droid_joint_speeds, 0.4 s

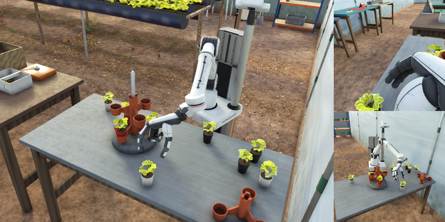R joints -32 28 85 -73 60 124, 778 263 154, 54 25 -80, 43 -90 0, 80, tips 21 16 177, 34 117 178, 9 117 178, -14 57 94, -30 56 85. Torso joints 336. Base. Camera 1424 971 967, -61 -59 -53, -72 70 4

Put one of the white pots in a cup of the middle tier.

[0.00, 0.06, -0.02, -0.02, -0.02, 0.04, 0.41, 0.000, 0.000, 0.000, 0.000, 0.000, 0.000, 0.000, 0.000, 0.000, 0.000, 0.000, 0.000, 0.000, 0.000, 0.000, 0.000, 0.000, 0.000, 0.000]
